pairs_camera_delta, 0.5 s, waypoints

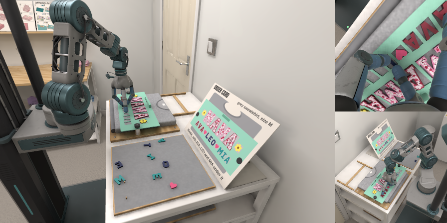R -242 -53 971, -2 87 49, 96 -13 26, 11, tips 0 -14 157, 112 0 148, 0 15 158, -112 0 148. Base. Camera 507, 2 -87 -49

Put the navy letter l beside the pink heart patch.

position x=+0 y=+5 z=+2 rotation rx=+0.0 ry=-0.2 rz=-0.1 grip=-11 thumb thumb_x=+0 thumb_y=+4 thumb_z=-1 index index_x=+0 index_y=+0 index_z=+0 middle middle_x=+0 middle_y=-5 middle_z=-2 ring ring_x=+0 ring_y=+0 ring_z=+0 | base forward=+0 left=+0 turn_left=+0.0
